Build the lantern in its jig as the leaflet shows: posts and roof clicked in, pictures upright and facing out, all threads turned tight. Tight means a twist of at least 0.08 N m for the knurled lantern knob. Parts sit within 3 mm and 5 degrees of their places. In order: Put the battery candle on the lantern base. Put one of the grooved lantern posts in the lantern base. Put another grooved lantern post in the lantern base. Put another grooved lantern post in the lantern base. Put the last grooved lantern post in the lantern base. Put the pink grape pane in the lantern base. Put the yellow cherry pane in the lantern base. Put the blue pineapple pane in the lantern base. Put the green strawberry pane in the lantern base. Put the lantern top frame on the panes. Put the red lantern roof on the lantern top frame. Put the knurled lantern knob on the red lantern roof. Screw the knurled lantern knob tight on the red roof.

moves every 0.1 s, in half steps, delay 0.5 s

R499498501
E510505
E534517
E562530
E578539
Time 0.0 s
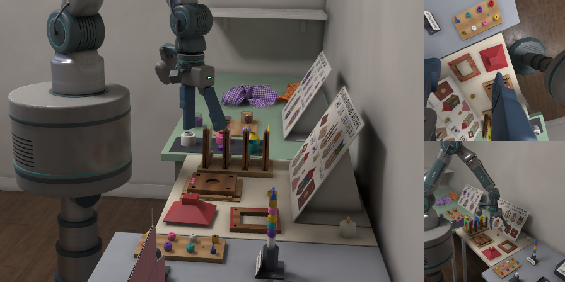C518 R488604593499600501428499569090e442467635

E572536
E548524
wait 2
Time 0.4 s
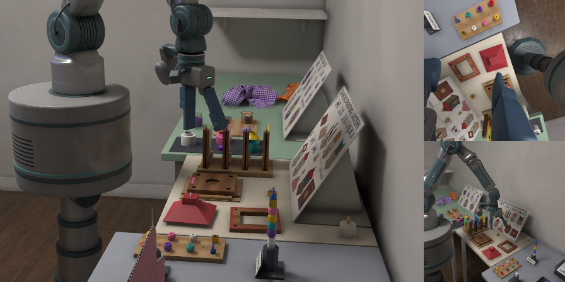C518 R488604593499600501428499569090e442467635

hold
hold
hold
hold
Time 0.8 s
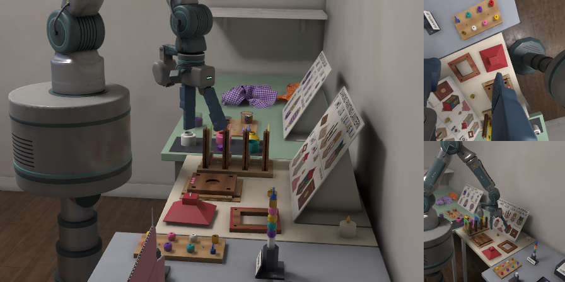C518 R488604593499600501428499569090e442467635

B501499500
B507491500
B516479500
B524470500
B526468500
R500498503 B521474500
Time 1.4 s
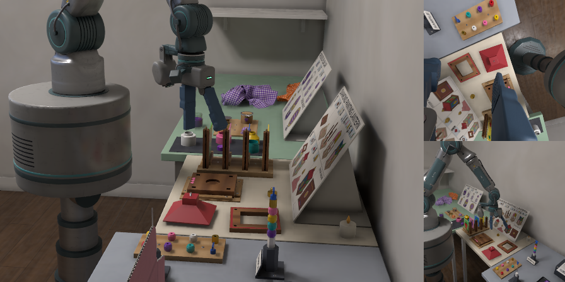C518 R488604593499600501428499569090e442467635

B511486500
hold
hold
hold
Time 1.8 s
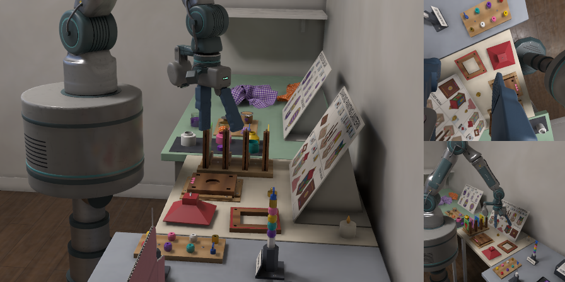C518 R498604592500600501428499569090e452467633

hold
hold
hold
hold
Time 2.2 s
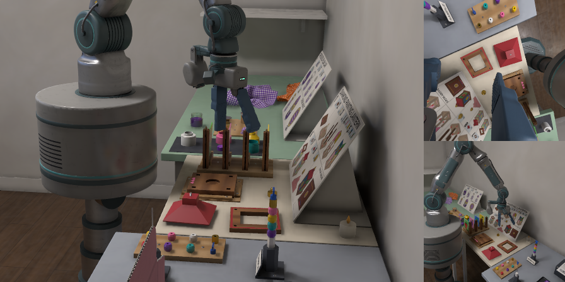C518 R506604591499600501428499569090e460467633

hold
hold
Re499506501
hold
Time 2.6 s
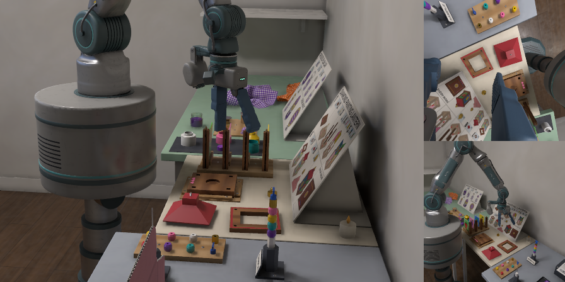C518 R507605591499600501428499569090e461467633

R499496501e494510506
Re493512507
Re491516508
R497496500e490516510
Re488518511
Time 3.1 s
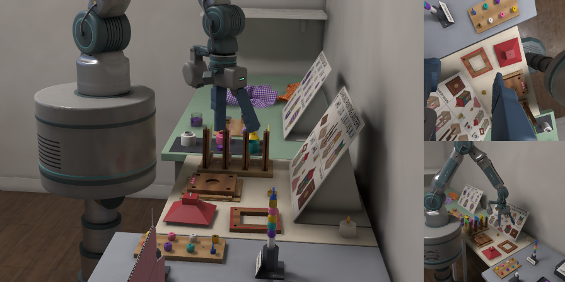C518 R507604591499600501428499569090e461468633

Re488520511
Re487524513
Re486526514
Re486528514
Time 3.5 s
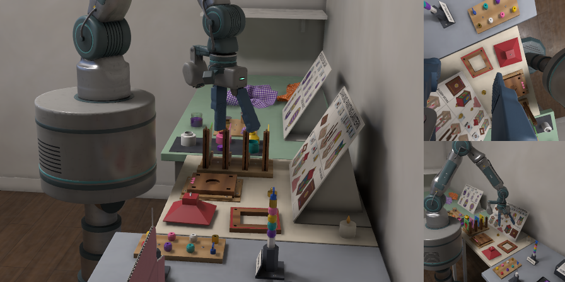C518 R507604591499600501428499569090e459470635

Re486528514
Re486530514
Re486532514
Re484532515
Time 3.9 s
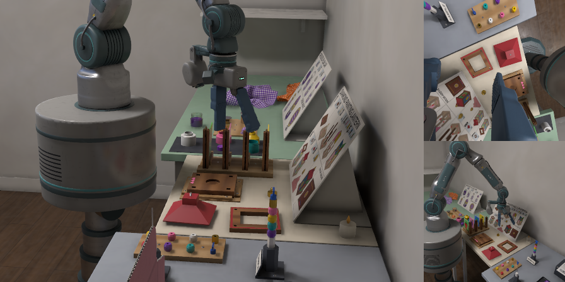C518 R507604591499600501428499569090e456474637

Re486534514
R497498503e486534514
Re486534514
Re487534513
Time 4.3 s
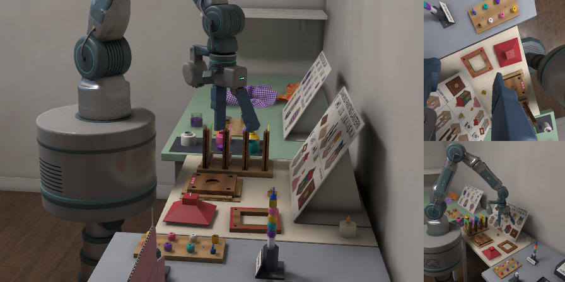C518 R507604591499600501428499569090e452480641

Re488536511
R497498500e488536511
Re488536511
Re490536510
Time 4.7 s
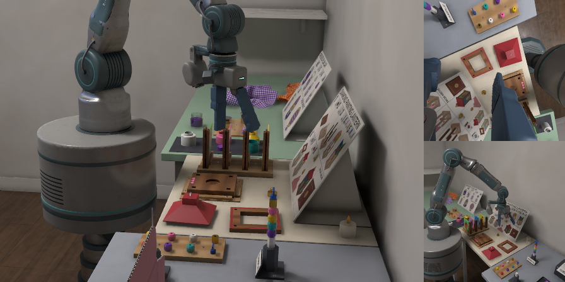C518 R507604591499600501428499569090e448487644

Re490536510
Re490538510
Re491540508
Re491540508
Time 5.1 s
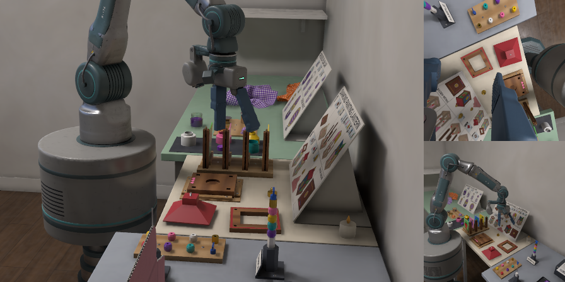C518 R507604591499600501428499569090e445494647

R497498503e491540508
Re493540507
Re494536506
R497500500e497530503
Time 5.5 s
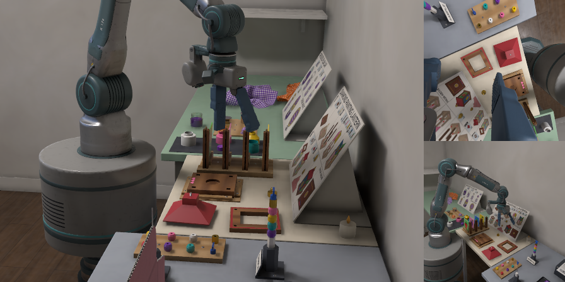C518 R507604591499600501428499569090e442502650

Re499526501
Re499522501
Re499520501
hold
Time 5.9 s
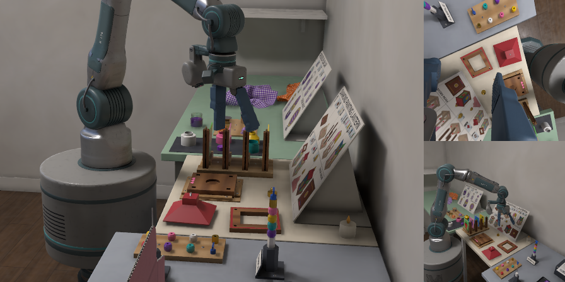C518 R507604591499600501428499569090e440511652

Re500512500
hold
hold
hold
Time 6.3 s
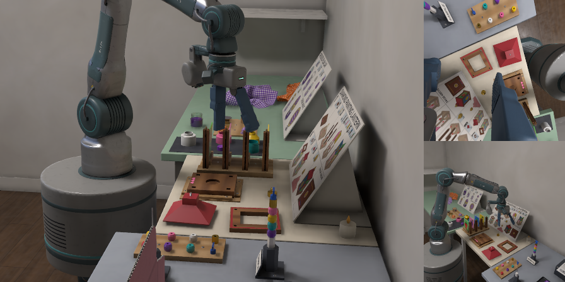C518 R507604591499600501428499569090e439516653

hold
R526518492503498497487
R554536484507496496469
R574548476511494495500
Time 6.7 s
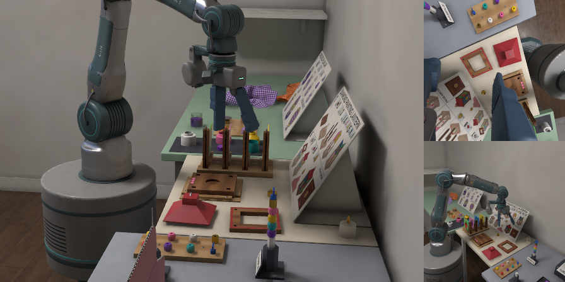C518 R507604591499600501428499569090e438519653

R580550474512492492470
R582552474510492491500
R582552475511492488500
R584552475511492488500
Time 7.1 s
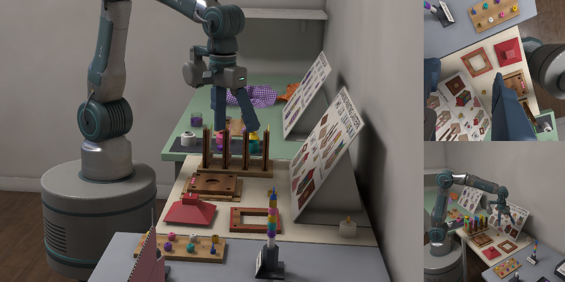C518 R509605591500600501427499569090e440519652

R585552474511492488500
R584552473510492490500
R583552473510492490500
R583550474510494487500
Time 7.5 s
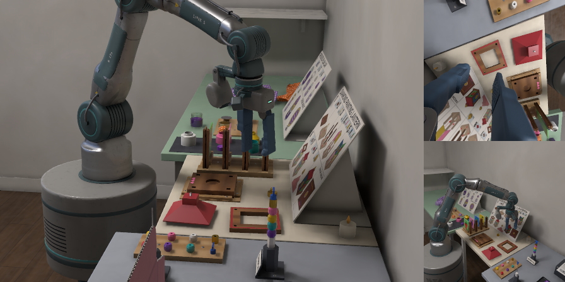C518 R526617585504599510424496565048e455526639

R583552474511494487500
R583550475509492489500
R581548476509494489500
R568540479508496490500
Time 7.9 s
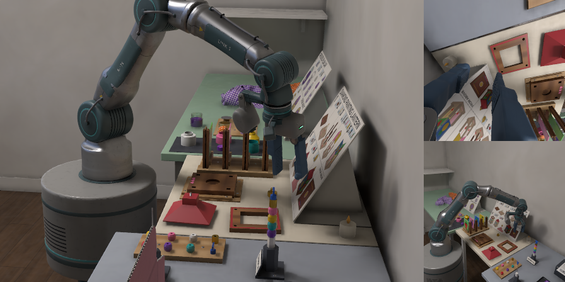C518 R545629579510598519420496559048e469538627

R550528484506496491500
R526512493
R506502499
hold
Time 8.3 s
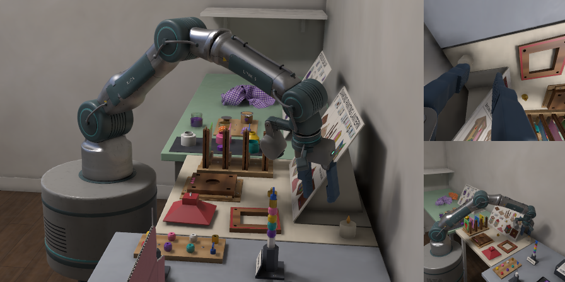C518 R563641574515595528416497555048e483555616

hold
hold
hold
R497496499
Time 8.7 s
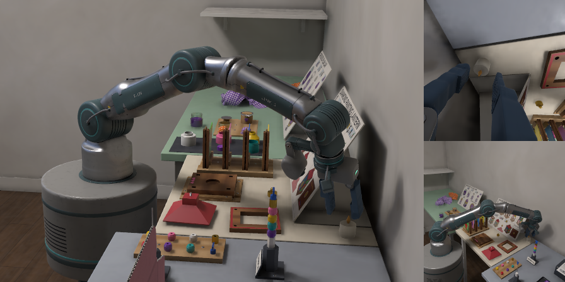C518 R574648571518593533415499552048e490570610

R496494500
R496496500
hold
hold
R508514502
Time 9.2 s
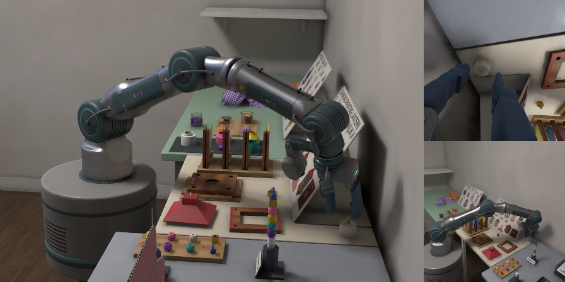C518 R574648570519593532415499552048e490569610

R519530505
R520540509
R514540510
R509534511
R506526510
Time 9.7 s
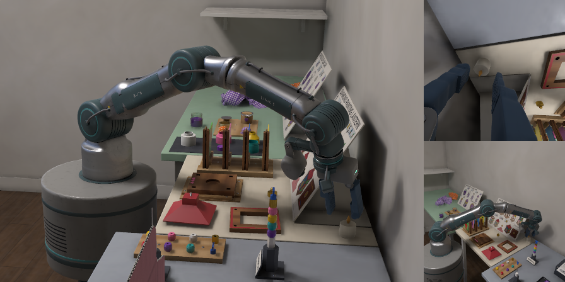C518 R574647570519593532415499552048e490569610

R501512506
hold
hold
R497496499499500498460
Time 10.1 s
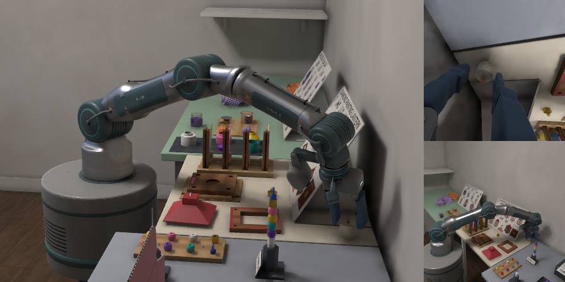C518 R578655572519593532415499552048e493574610

R498498501499500498460
R498496501500500500460
R498496501500500500463
hold
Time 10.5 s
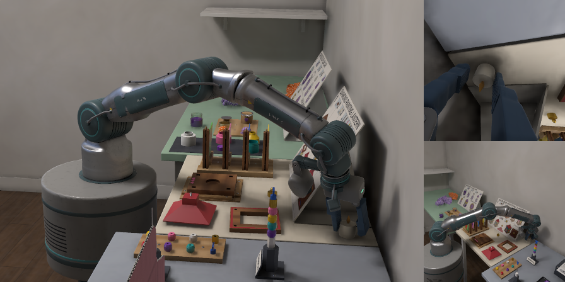C518 R579660573519593532415499552048e494576610

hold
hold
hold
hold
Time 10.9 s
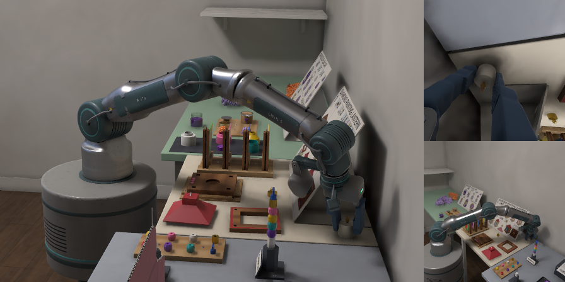C518 R579659573520593532415500552036e494575610

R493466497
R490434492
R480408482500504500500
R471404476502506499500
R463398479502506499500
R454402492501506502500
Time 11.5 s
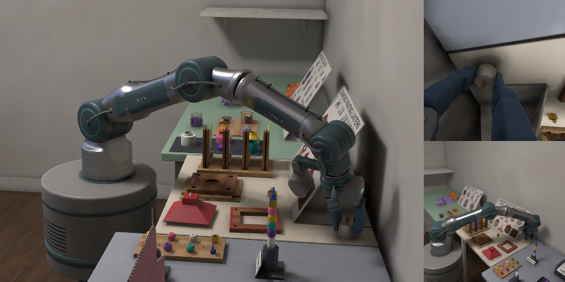C518 R579659573519593532415500552035e494575610

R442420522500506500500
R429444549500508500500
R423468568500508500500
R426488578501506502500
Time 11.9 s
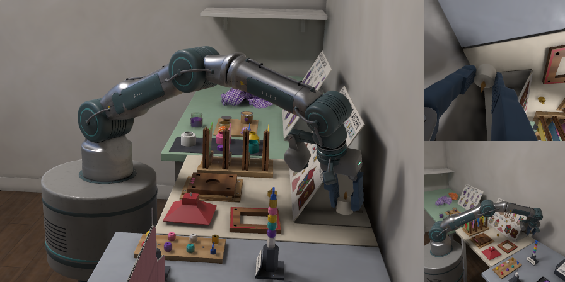C518 R575640569521593532416500555037e490569610

R428498584501504502500
R428498583501504502500
R426496584500506503500
R427498584500506503500
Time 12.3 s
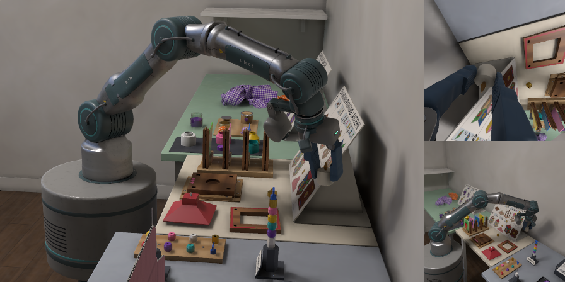C518 R564626573523592531419501559035e479551616

R427498584501504502500
R428498582501504502500
R427502581501506502500
R428508582501506502500
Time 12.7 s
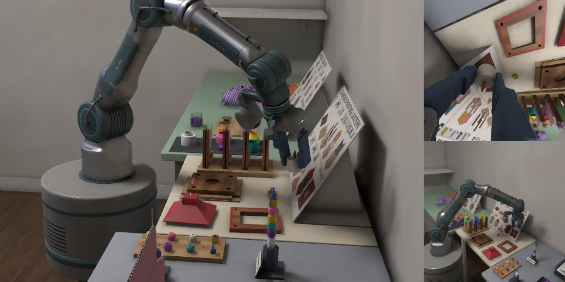C518 R547625593525592529422501563035e465533631

R428520579500506500500
R429532574500504500500
R430548566503504500500
R432558559501506501500
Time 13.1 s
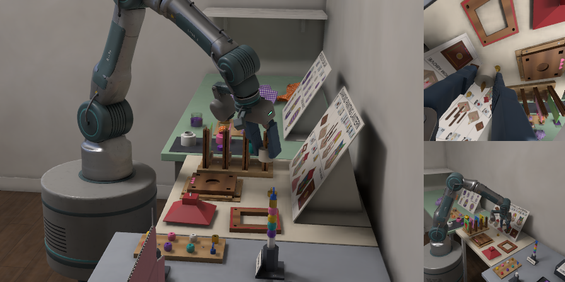C518 R531625611525593528425501566035e450523645

R436566555501506501500
R441568551500504500500
R451558542500504500500
R462542531
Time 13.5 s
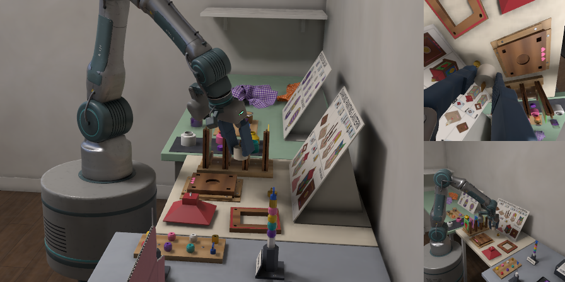C518 R516630627527593526428501570035e436518657

R476524516
R492512506
R497504500
R500502500
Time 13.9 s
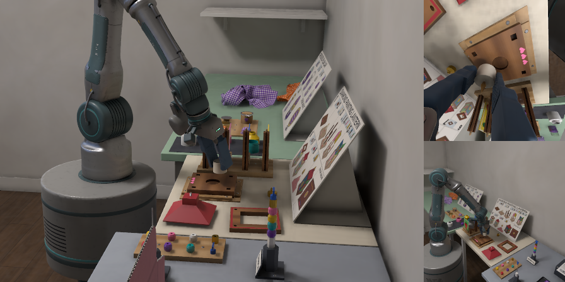C518 R504643638528592526431500572035e431517661

hold
R497498500500502500500
R497496500
hold
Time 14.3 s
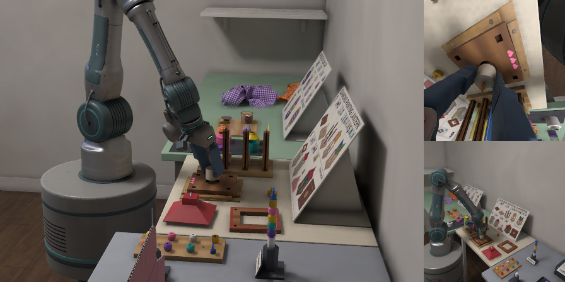C518 R499650642528593526432500573035e432517661

hold
R499504501
R499512501501500501500
R497514500
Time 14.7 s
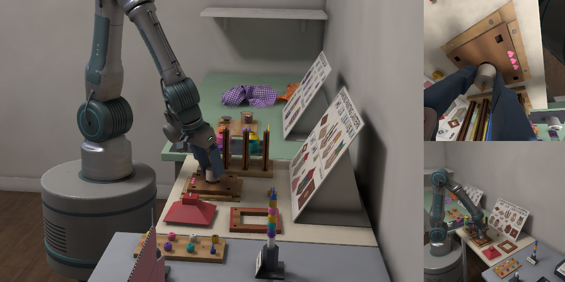C518 R499651642528593526432500573035e432517660

R497512500
R497506500
hold
hold
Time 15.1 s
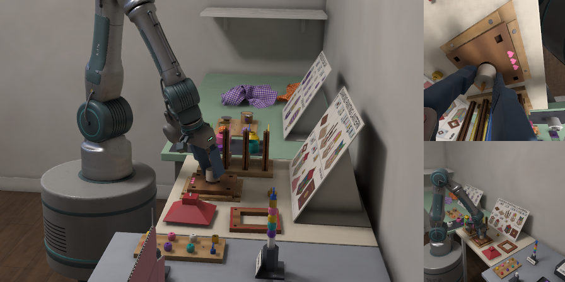C518 R499652642528593526432500574035e433517660

R499498501500500500512
hold
hold
R497498500
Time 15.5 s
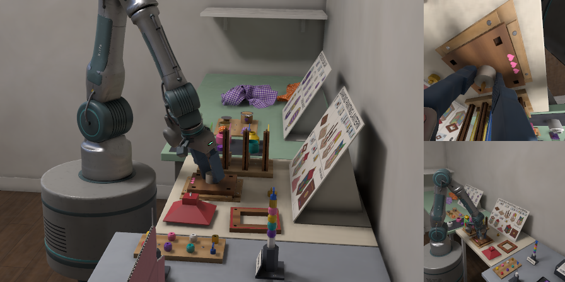C518 R499654642527593526432499574035e435518658

hold
hold
hold
R490476496
R481454494
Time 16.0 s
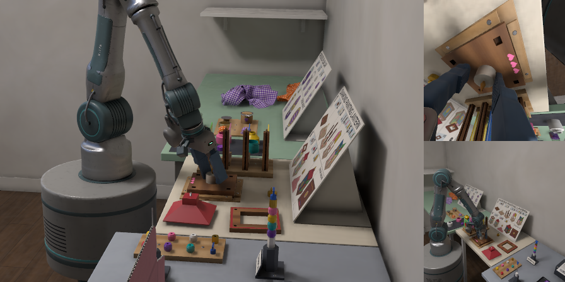C518 R499654642527593526432499574047e436518658

R478448491
R482456490
R491474492
hold
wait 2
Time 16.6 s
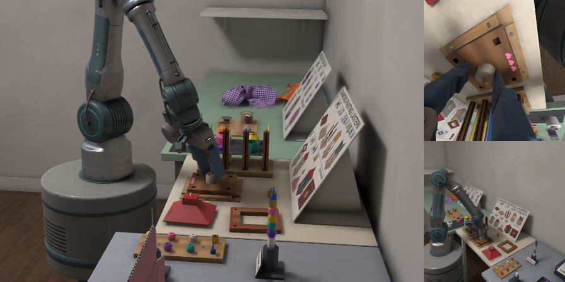C518 R498649641527593526433499574047e430517662

hold
hold
R499498501
hold
